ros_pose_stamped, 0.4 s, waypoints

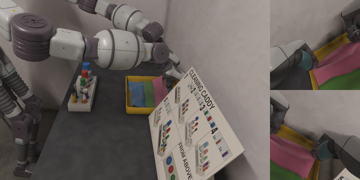R 934 -313 75, 0 1 -100, 100 -1 0, 0, tips 22 50 153, 32 63 155, 7 62 154. L 930 -118 74, -8 0 -100, -100 1 8, 0, tips 20 -49 154, 30 -64 155, 6 -61 154. Base. Camera 686 -1106 611, 6 84 -54, 100 -4 6
right_pose: {position: {x: 0.9336, y: -0.3134, z: 0.0745}, orientation: {x: -0.712, y: -0.702, z: -0.001, w: 0.004}}
right_gripper: {position: 0.0000}
right_thumb: {thumb_x: 0.0216, thumb_y: 0.0498, thumb_z: 0.1532}
right_index: {index_x: 0.0316, index_y: 0.0631, index_z: 0.1550}
right_middle: {middle_x: 0.0065, middle_y: 0.0621, middle_z: 0.1536}
left_pose: {position: {x: 0.9300, y: -0.1183, z: 0.0738}, orientation: {x: 0.704, y: -0.709, z: -0.026, w: 0.028}}
left_gripper: {position: 0.0000}
left_thumb: {thumb_x: 0.0199, thumb_y: -0.0486, thumb_z: 0.1539}
left_index: {index_x: 0.0296, index_y: -0.0636, index_z: 0.1552}
left_middle: {middle_x: 0.0059, middle_y: -0.0611, middle_z: 0.1536}
base: {forward: 0.0000, left: 0.0000, turn_left: 0.000}

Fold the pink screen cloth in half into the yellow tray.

right_pose: {position: {x: 0.9237, y: -0.3138, z: 0.0953}, orientation: {x: -0.712, y: -0.702, z: -0.005, w: -0.003}}
right_thumb: {thumb_x: 0.0253, thumb_y: 0.0799, thumb_z: 0.1387}
right_index: {index_x: 0.0282, index_y: 0.0416, index_z: 0.1449}
right_middle: {middle_x: 0.0068, middle_y: 0.0532, middle_z: 0.1483}
left_pose: {position: {x: 0.9198, y: -0.1175, z: 0.0943}, orientation: {x: 0.705, y: -0.709, z: -0.014, w: 0.013}}
left_thumb: {thumb_x: 0.0253, thumb_y: -0.0836, thumb_z: 0.1385}
left_index: {index_x: 0.0283, index_y: -0.0400, index_z: 0.1445}
left_middle: {middle_x: 0.0068, middle_y: -0.0518, middle_z: 0.1487}
base: {forward: -0.0002, left: 0.0001, turn_left: 0.000}
